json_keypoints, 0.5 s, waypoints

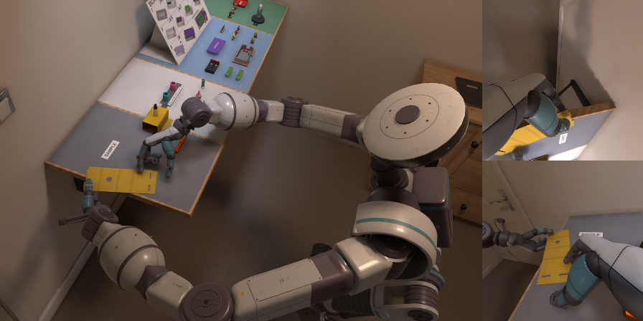R 827 62 29, -20 65 -73, 98 15 -14, 53, tips 22 8 154, 21 108 155, 8 54 93. L 997 203 1, 61 -79 0, 0 0 100, 8, tips 21 -38 153, 23 -79 155, 9 -54 93. Base. Camera 402 851 1222, 11 -63 -77, -93 -34 15
{"right": {"points": [851.4, -16.9, 116.1, 791.9, 56.3, 33.6, 863.0, 66.9, 23.6], "thumb": [21.9, 7.9, 153.6], "index": [21.5, 107.7, 155.0], "middle": [8.5, 54.3, 93.3]}, "left": {"points": [923.1, 297.9, 0.9, 996.5, 202.9, 15.2, 996.5, 202.9, -13.1], "thumb": [21.2, -37.9, 153.1], "index": [23.3, -78.9, 154.7], "middle": [8.5, -54.4, 93.1]}, "base": [0.0, 0.0, 0.000]}

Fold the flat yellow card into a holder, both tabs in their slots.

{"right": {"points": [852.3, -16.7, 102.1, 791.6, 56.2, 19.9, 863.3, 67.1, 9.3], "thumb": [21.9, 8.1, 153.6], "index": [20.1, 107.6, 154.9], "middle": [8.5, 54.2, 93.1]}, "left": {"points": [922.5, 298.8, 1.1, 995.9, 203.9, 11.2, 996.0, 203.9, -8.8], "thumb": [21.4, -45.4, 153.1], "index": [24.7, -70.9, 154.8], "middle": [8.6, -54.3, 93.3]}, "base": [0.3, -0.3, 0.000]}
